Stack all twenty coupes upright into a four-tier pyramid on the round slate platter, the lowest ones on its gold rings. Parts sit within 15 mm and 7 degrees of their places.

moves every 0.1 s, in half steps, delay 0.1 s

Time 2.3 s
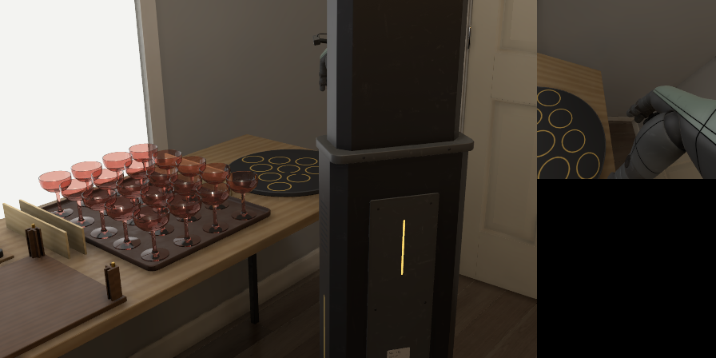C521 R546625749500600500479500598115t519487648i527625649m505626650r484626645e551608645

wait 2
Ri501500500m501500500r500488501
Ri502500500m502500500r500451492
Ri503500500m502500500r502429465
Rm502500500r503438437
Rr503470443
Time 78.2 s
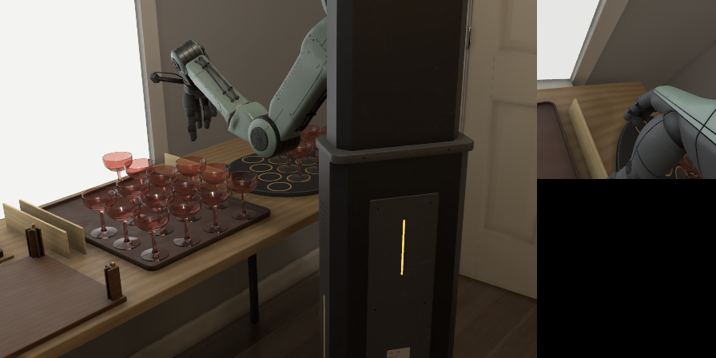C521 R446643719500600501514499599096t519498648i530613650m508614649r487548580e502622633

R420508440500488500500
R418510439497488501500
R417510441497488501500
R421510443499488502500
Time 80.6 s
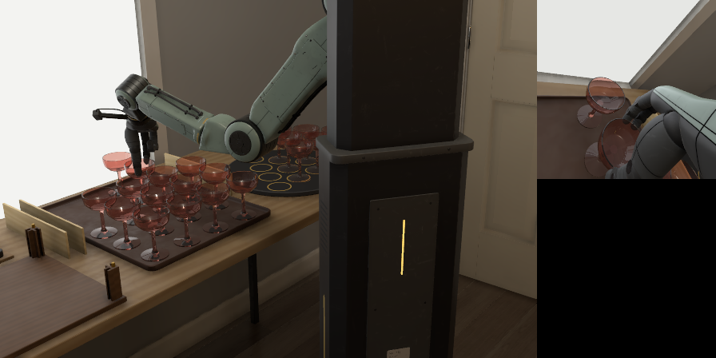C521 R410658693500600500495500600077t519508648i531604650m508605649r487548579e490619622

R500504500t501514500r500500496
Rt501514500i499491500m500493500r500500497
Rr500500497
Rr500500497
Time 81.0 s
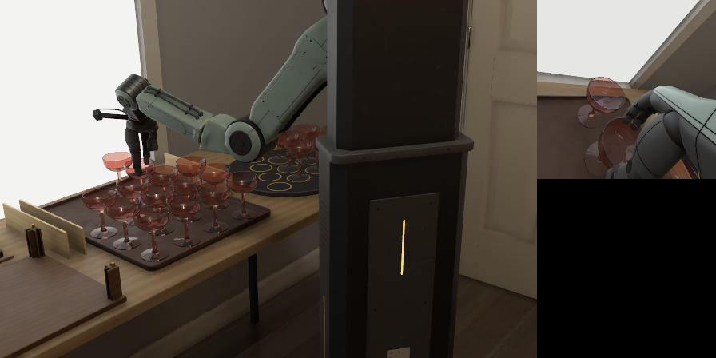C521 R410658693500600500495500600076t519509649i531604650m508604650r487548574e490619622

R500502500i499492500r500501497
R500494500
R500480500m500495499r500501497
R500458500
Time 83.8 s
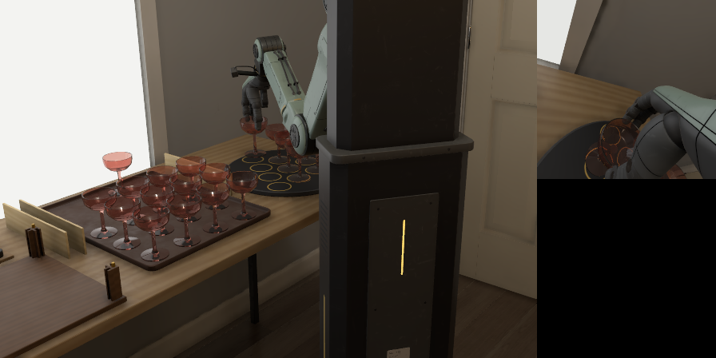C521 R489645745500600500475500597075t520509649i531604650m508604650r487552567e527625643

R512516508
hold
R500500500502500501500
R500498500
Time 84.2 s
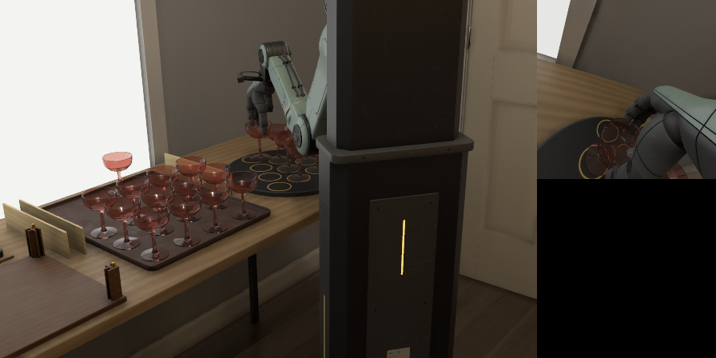C521 R492648747500600500474500597075t519509649i531604650m508604650r487552567e528625644

hold
R500502500
R501514498
R502526496
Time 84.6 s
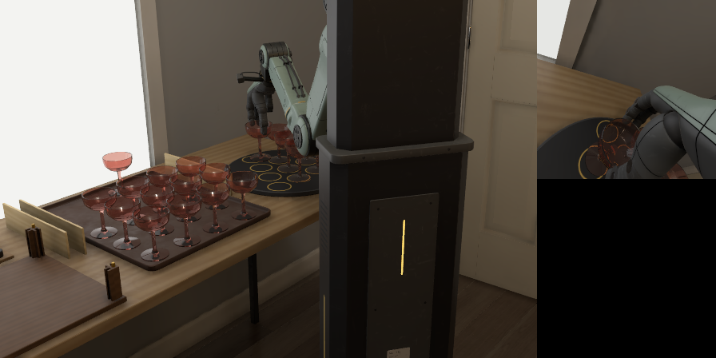C521 R492649747500600501474499597075t519509649i531604650m508604650r487552567e529625643

R501528498
R500524500
R500518500
R500512500
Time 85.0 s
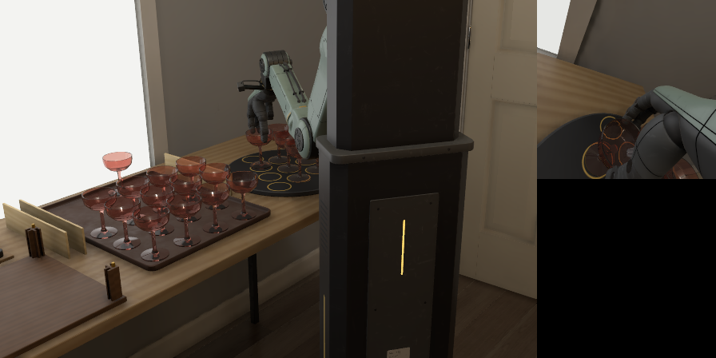C521 R492655746500600500474500597075t519509649i531604650m508604650r487552567e529627641

hold
hold
R500502500t501511500i500494500m500496500
R500504500t500504500i500498500m500499500
R501502498t500499500i500501500m500501500
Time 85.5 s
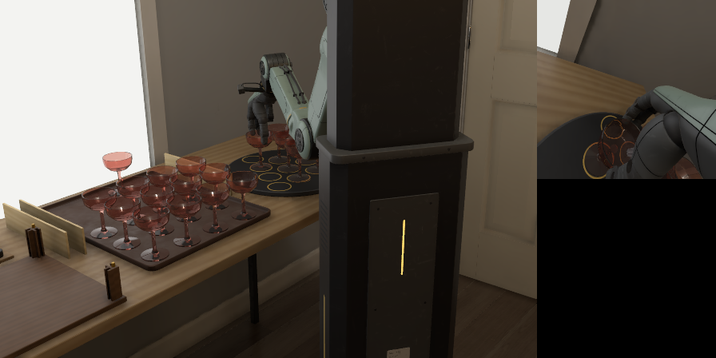C521 R492656747500600501474499597076t519509649i531604650m508604650r487552567e529627641

R501500498
Rt500499500i500501500m500501500
R498498499t500499500
R498496499t500497500i500503500m500503500
R500496500t501494500i500506500m500506500r500498504
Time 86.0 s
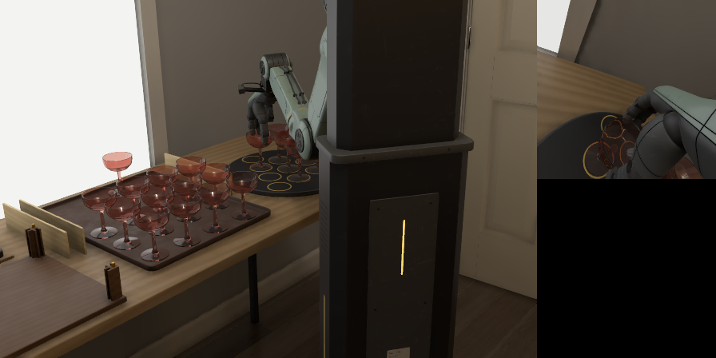C521 R492656746500600501474499597079t519507649i531606650m508606650r487552567e529627641

Rm500505500r500497507
Ri500503500m500502500r500497509
Ri500499500r500498508
Ri500499500
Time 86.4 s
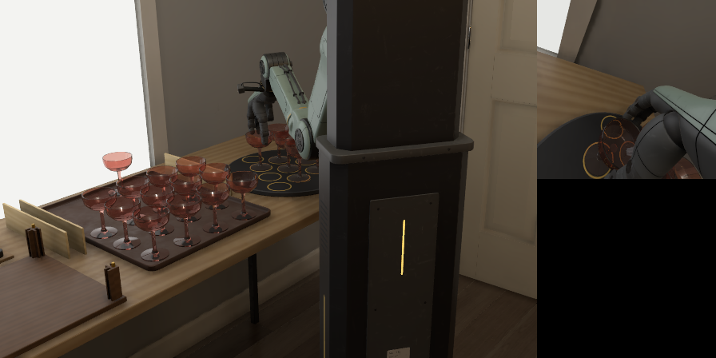C521 R492656746500600501474499597090t519502649i531612650m508611650r487549575e529627641

R500496500r500500503
R500486500r500500502
R500472500498500499500
R496452498
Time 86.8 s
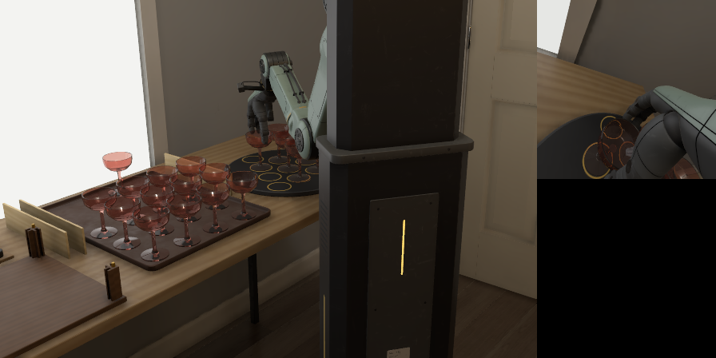C521 R492654746500600501474499597090t519501649i531611650m508611650r487548579e529627641

R488438497t500498500i500502500m500502500
R469440490t500497500i500503500m500503500
R449452481
R427472472t500499500
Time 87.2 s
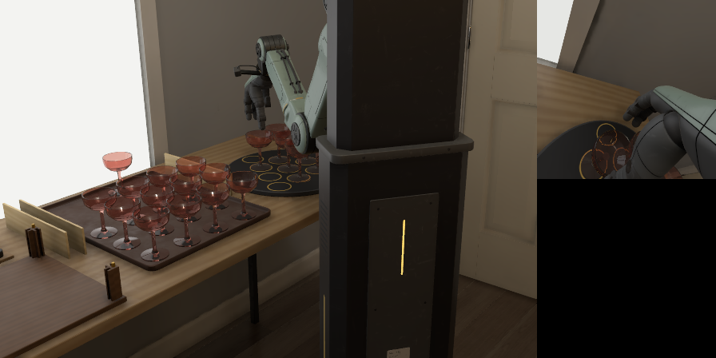C521 R489642745500600500474500597093t519500649i531612650m508612650r487548580e527624645

R411488469
R405498466
R403504466
R404508464
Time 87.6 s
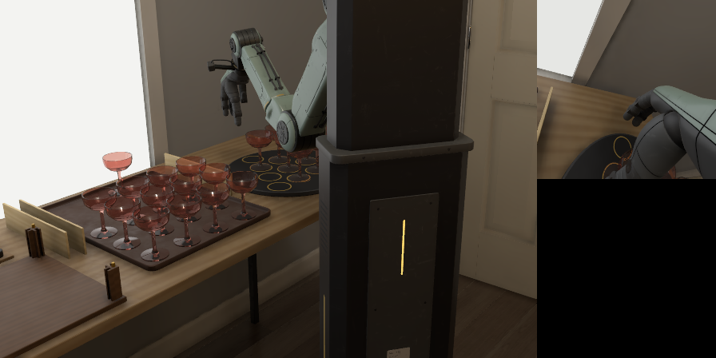C521 R470638738501600500474500597096t519499649i531613650m508614650r487548580e518622644

R404508464
R403510466
R405510466
R405510466
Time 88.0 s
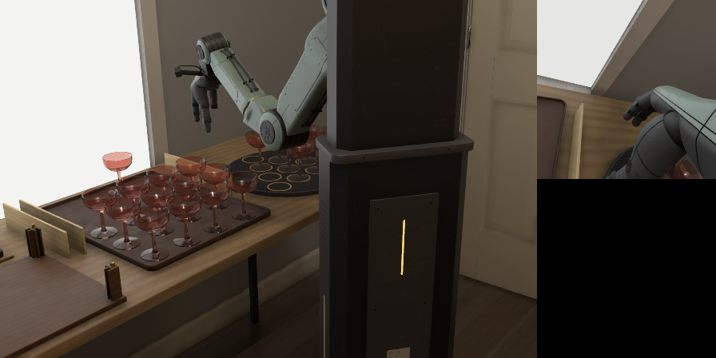C521 R449640731501600500474500597096t519499649i531613650m508614650r487548580e508620641

R405510466
R406510465
R404510464
R403510466
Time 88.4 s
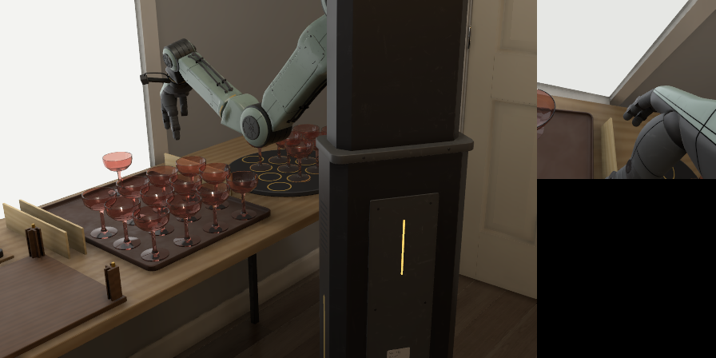C521 R428643723501600500474501597096t519499649i531613650m508614650r487548580e497616638

R405510466
R406510465
R410510466
R421514471
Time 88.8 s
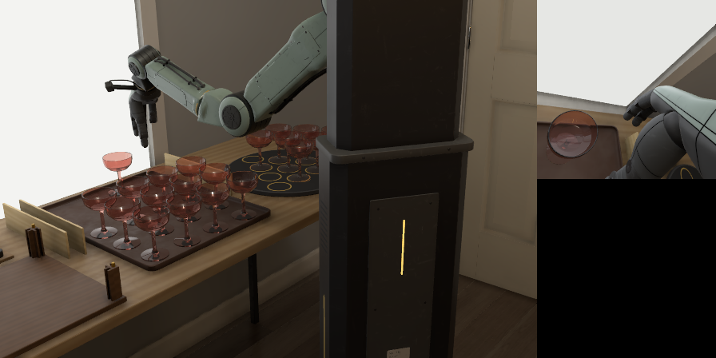C521 R404646714501600500474501597096t519499649i531613650m508614650r487548580e482605636

R436520476501500503500
R460520486
R481516493
R495508497
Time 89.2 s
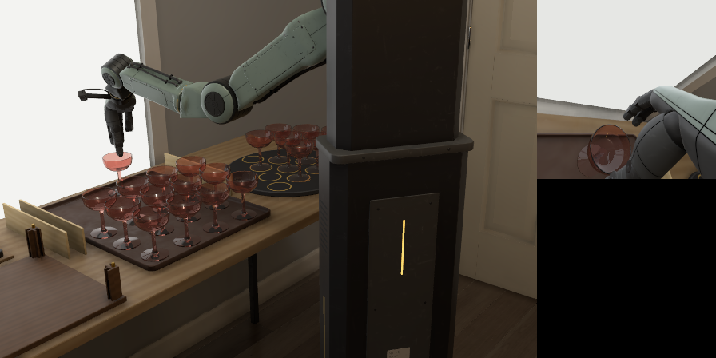C521 R392649710501600500474500597096t519499649i531613650m508614650r487548580e476600635

R500504500
hold
hold
R500516500t500502500i500499500m500498500
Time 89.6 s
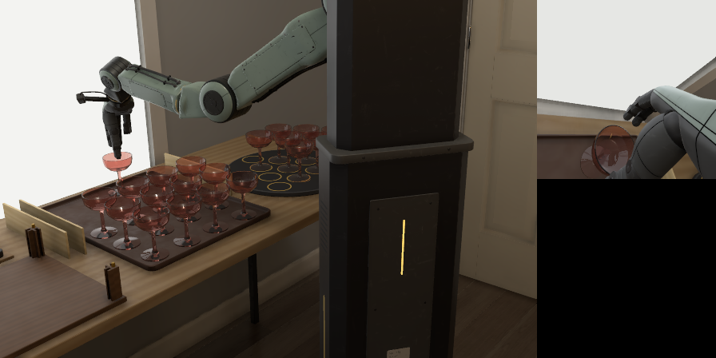C521 R391651709500600500474500597096t519499649i531613650m508614650r487548580e476600635

R500532500t500503500
R502532501t500508501i500497500m500496500r500501498
R501524503t500502500i500498500m500498500r500501500
R500514500t500504500i500496500m500495500
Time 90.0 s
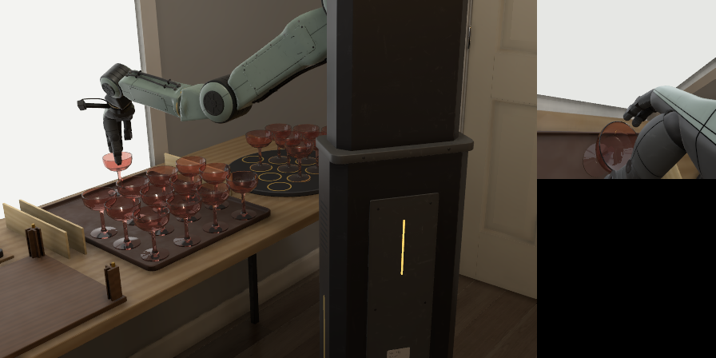C521 R391656710500600500474500597089t519503649i531612650m508611650r487549579e476600635

R500506500t500502500i500496500m500495500r500499501
R500504500t500503500i500496500m500495500r500499501
Rt500504500i500496500m500495500
R500502500i500496500m500495500
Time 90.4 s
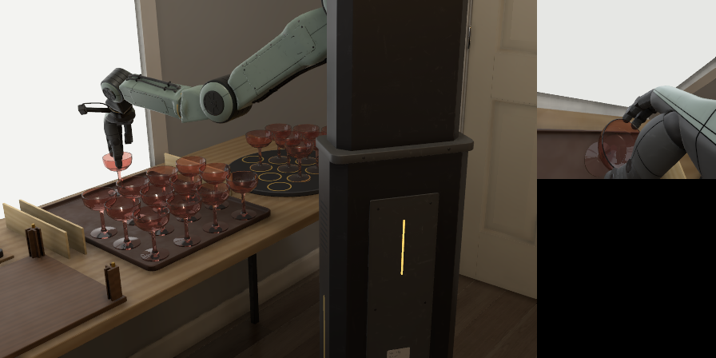C521 R391658710500600500474500597082t520505649i531608650m508606650r487548580e476600635

Rt500498500i500495500m500495500
R500502500i500495500m501500500
R500504500t500503500i500499500m500499500r500500499
Rt500511500m500498500r500501497
Rt501516500i499498500m500494499r500500496
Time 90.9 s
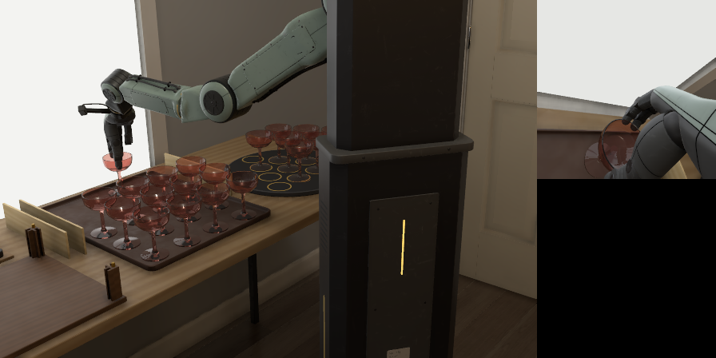C521 R391659710500600500474500597079t519504649i531602650m508603650r487548580e476600635

Rt500513500i499494500
Rt500512500i499491500m500492499r500500497
R500496500r500500497
R500488500i500493500m500492499r500500497
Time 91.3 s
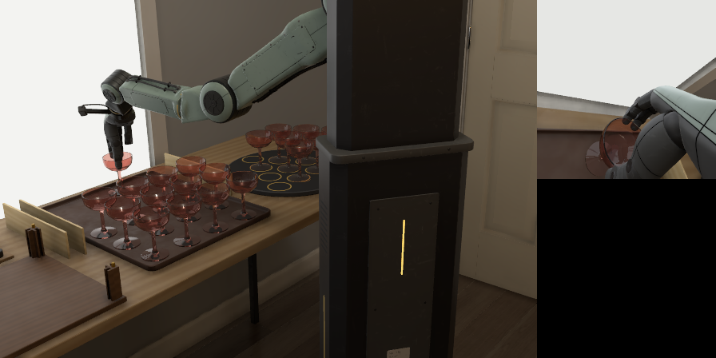C521 R391659710500600500474500597075t519509649i531603650m508603650r487548575e476600635

R500476500r500500497
R500454500500502500500r500501497
R503434499500504500500
R504416502500508500500r500501497
